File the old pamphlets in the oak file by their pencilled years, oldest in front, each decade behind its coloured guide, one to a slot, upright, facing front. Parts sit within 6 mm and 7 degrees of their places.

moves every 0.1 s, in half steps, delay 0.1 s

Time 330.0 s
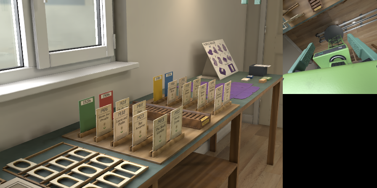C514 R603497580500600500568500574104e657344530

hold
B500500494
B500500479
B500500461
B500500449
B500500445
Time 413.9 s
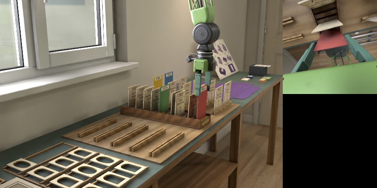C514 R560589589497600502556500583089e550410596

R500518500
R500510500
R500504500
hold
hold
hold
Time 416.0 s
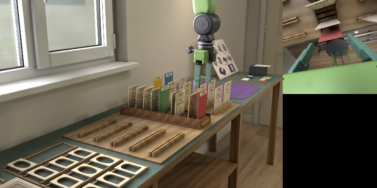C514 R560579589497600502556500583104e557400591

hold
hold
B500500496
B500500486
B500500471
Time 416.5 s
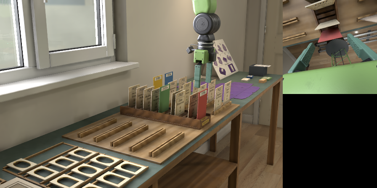C514 R561579590497600502556500583104e558400591

B500500456
B500500444
B500500435
B500500430
B500500430
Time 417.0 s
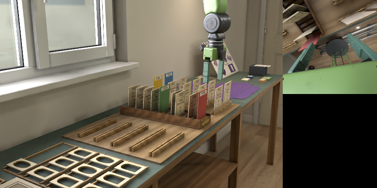C514 R578579611497600503572500570104e573400611

B500500432
B500500438
B500500448
B500500461
B500500475
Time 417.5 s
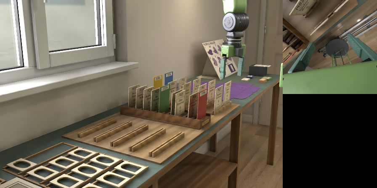C514 R603579631498600503586500551104e600400633

B500500489
hold
hold
hold
hold
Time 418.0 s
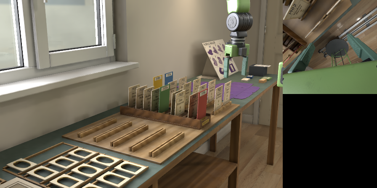C514 R607579633498600503587500549104e605400636

R480500509500494500500
R456502519500490500500
R434504529499484498500
R423506538499480498500
R417506539499480498500
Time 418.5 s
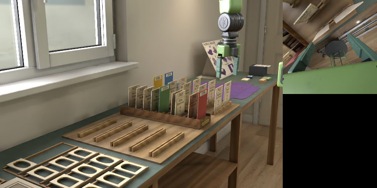C514 R594579640499600503581500559104e598401633

R417508539500480500500
R417510539500480500500
R417512541499480498500
R417514541499478498500
R418516538500478500500
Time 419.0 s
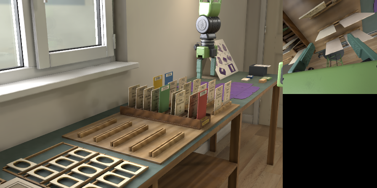C514 R573582650500600501570499572104e588404630

R422520537500482500500
R429520533500484500500
R446518526500486500500
R462514517500490500500
R480508509500494500500
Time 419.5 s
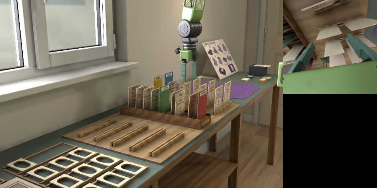C514 R554587658500600500557499582104e577414631

hold
hold
hold
hold
R500530500
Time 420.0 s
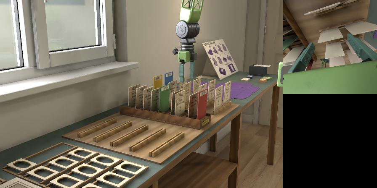C514 R553588659500600500556500583104e576414631

R502556499
R501558502
R502540499
R500520500
hold
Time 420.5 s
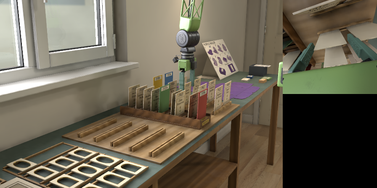C514 R554599659500600500556500583104e572423636

hold
hold
hold
R500500500500500500483
hold
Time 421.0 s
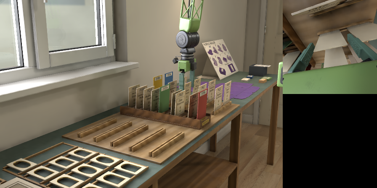C514 R553599659500600500556500583104e572424636

hold
hold
R502496499
R502476499
R501452497
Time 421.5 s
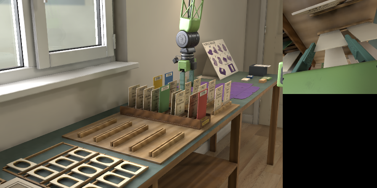C514 R554597659500600501556500583089e573422635

R496428495
R485412496
R470408491
R453414488
R434426485
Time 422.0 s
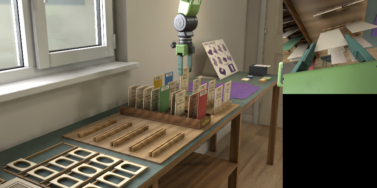C514 R549577657500600501556499583089e578408626

R425434483
R417442480
R412450480
R410458480
R408464479
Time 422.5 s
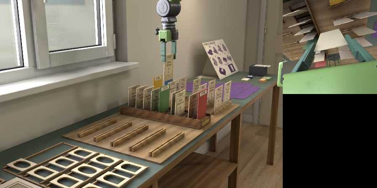C514 R525559652500600501556499583089e572399609

R403474479
R401484478
R401496478
R403504477
R408514479
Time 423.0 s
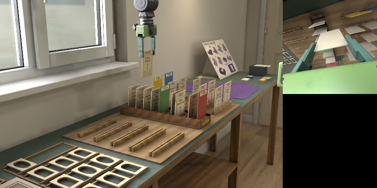C514 R500555646501600500556499583089e562403602

R415520481
R434518485
R454514490
R479508496
R493504499
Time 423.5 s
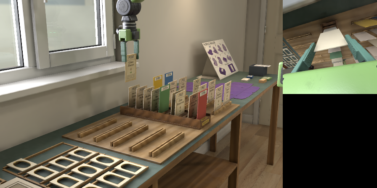C514 R482560642501600500556499583089e550413599

hold
hold
hold
R500526500
R500558500
R500588500
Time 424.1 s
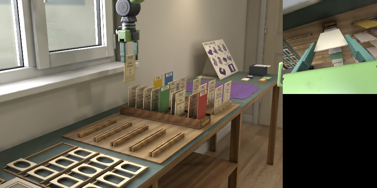C514 R482564642500600500556500583089e547417600

R500596500
R500590500
R500578500
R500560500
R500546500
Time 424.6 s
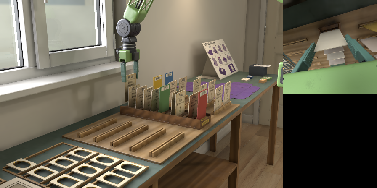C514 R482586642500600500556500583089e540430605

R500536500
R500530500
R500524500
R500520500
hold
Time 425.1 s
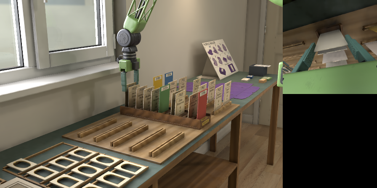C514 R482596642500600500556500583089e537437607

hold
hold
R500500500
hold
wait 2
R500500500502500499515
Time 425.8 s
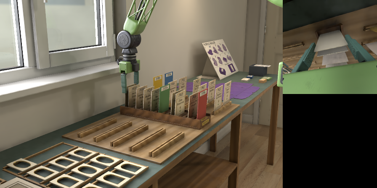C514 R482597642500600500556500583089e536438607

hold
hold
hold
hold
hold
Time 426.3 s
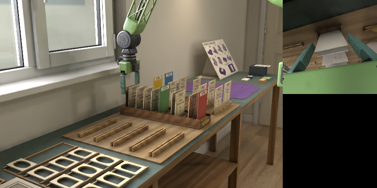C514 R482597642500600501556499583104e536438607

R500486500
R500462500
R512440508
R529428522
R552436538
R571460552
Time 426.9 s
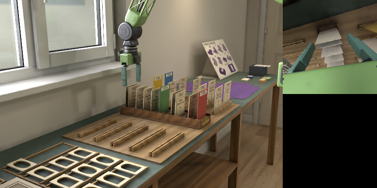C514 R486583645500600501556499583104e545426607

R579484561498502501500
R583492564
R585494563
R582496562
R583496564
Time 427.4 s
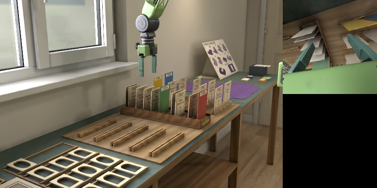C514 R509579662500600501556500583104e559420620

R585496563
R583498564
R582504562
R582510562
R582514562
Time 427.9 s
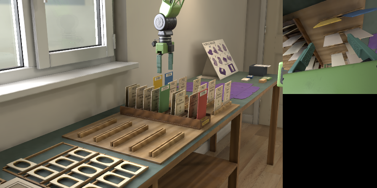C514 R529579678500600501556500583104e571418630

R579520559
R573528555500500500500
R560530546
R543526533
R526518519
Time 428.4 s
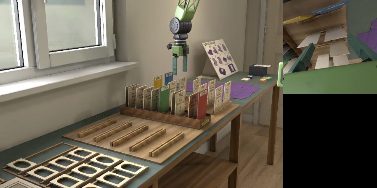C514 R549585693499600500556500583104e584423644

hold
hold
hold
R500500500
hold
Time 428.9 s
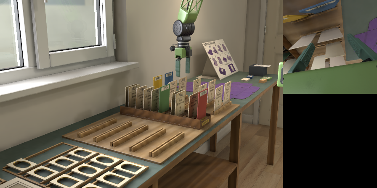C514 R553587695500600500556500583104e585424646

hold
R500530500
R500558500
R498560501
R500540500
R500518500
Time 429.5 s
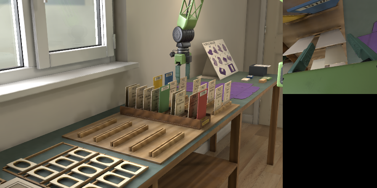C514 R553598695500600500556500583104e583433650

R500508500
hold
hold
hold
R500500500500500500483
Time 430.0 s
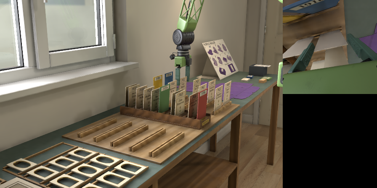C514 R553599695500600501556500583104e582433651

hold
hold
hold
R500496500
R501478497
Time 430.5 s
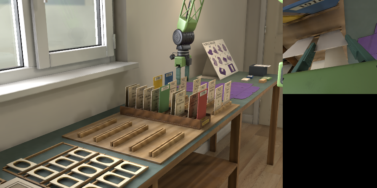C514 R553599695500600501556500583089e582433651

R501454497
R504426498
R504408498
R503400497
R498400495
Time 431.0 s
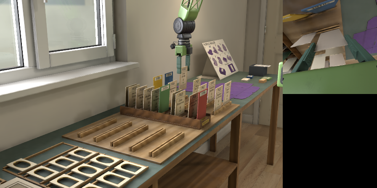C514 R553581695499600501556500583089e586422645

R487404486
R474410472
R454430455
R439454442
R430474435
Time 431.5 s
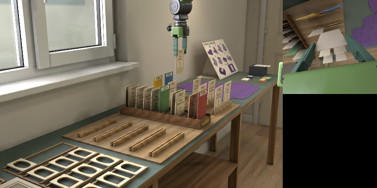C514 R544558685500600501556500583089e587403628

R426484432
R425492430
R424500431
R424504431
R425506430
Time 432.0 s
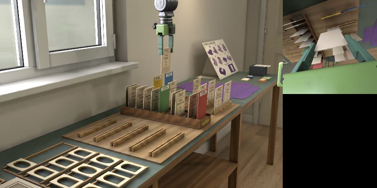C514 R525556668500600501556499583089e577402618

R425508430
R426508432
R424510433
R426510432
R430510435
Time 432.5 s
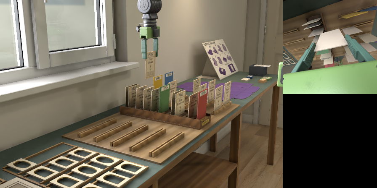C514 R505558649500600501556499583089e563404606

R437510441
R449508455
R464506468
R482502484
hold
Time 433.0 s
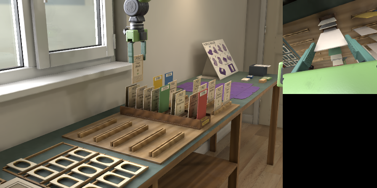C514 R491560637500600501556500583089e553408597

hold
hold
hold
R500528500
R502558499
R500586500
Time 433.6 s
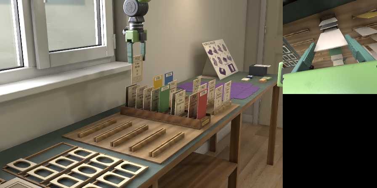C514 R491562636500600501556500583089e552409597

R500596500
R500592500
R500578500
R500558500
R500546500
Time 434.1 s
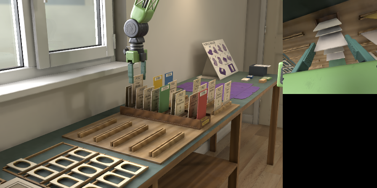C514 R491587636500600500556500583089e542427604

R500538500
R500530500
R500524500
R500518500
R500510500
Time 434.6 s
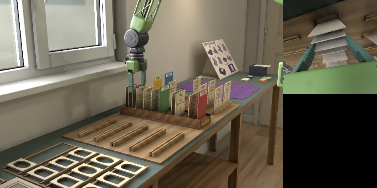C514 R491596636500600501556500583089e539432606

hold
hold
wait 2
R500500500500500500515
hold
hold
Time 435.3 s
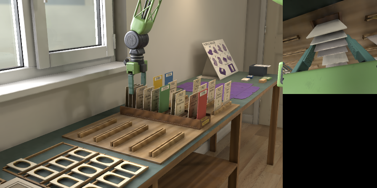C514 R491597636500600501556500583092e539433606

hold
hold
hold
R500486500
R500462500
R507440510
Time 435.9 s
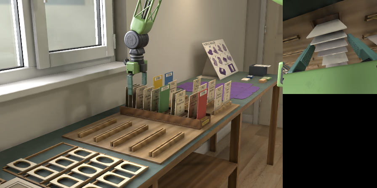C514 R491596636500600500556500583104e539432605

R517428529
R531434554
R541454574
R549478586
R551490591
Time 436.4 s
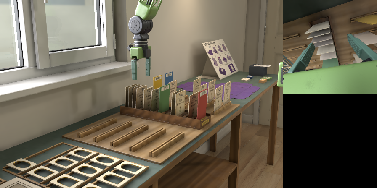C514 R498579649500600501556500583104e552421612

R551494591
R550498589
R549504586499500498500
R546512580
R537518569500500500500
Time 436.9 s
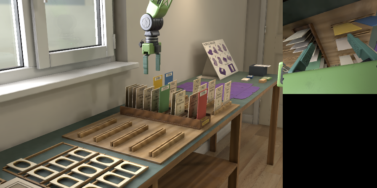C514 R512579674500600500556500583104e563424627

R528520549
R517514529
hold
R501502502
hold
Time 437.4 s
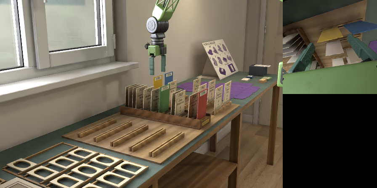C514 R518583683500600500556500583104e565427632

hold
hold
R499530498
R499558498
R498560501
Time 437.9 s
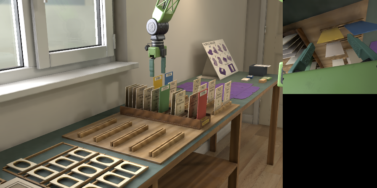C514 R518587683500600500556500583104e564428633

R500538500
R500520500
hold
hold
hold
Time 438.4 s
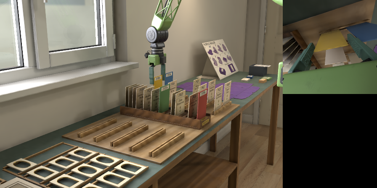C514 R517594683500600500556500583104e562435636

hold
R500500500500500500483
hold
hold
hold
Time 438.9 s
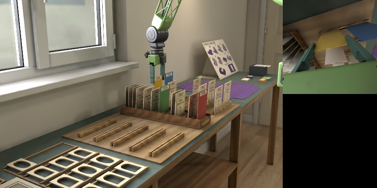C514 R517594683500600500556500583089e562435636

R500496500
R500476500
R501450497
R499422492
R495408483
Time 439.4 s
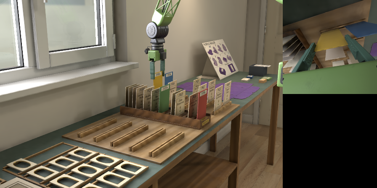C514 R517587683500600500556500583089e563431634

R487404466
R482410449
R477422434501500502500
R474434422
R471444414501500502500
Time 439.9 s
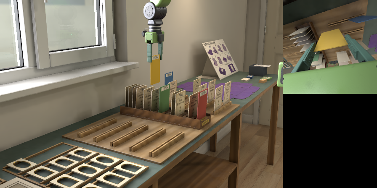C514 R513563670499600501556500583089e567412620

R469454409
R467466405501500502500
R466478403
R468492407
R471500414500500500500
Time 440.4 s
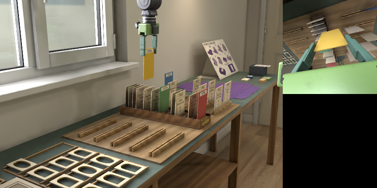C514 R503553642498600502556500583089e563400599

R476504432
R484506450
R492504477
R497502493
hold
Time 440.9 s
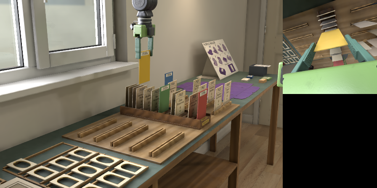C514 R499554631498600502556500583089e560399592

hold
hold
hold
R500528500501500502500
R500560500
R500588500
